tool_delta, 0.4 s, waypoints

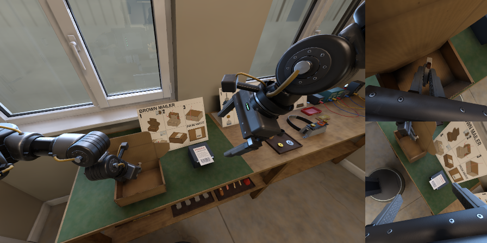R 117 245 245, -32 90 29, 1 -31 95, 110. L -214 557 312, 18 87 46, 93 0 -36, 14. Base. Camera 685, 0 65 76, 100 0 0

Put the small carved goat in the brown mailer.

R500500500 L469501560500500500494 B500500500
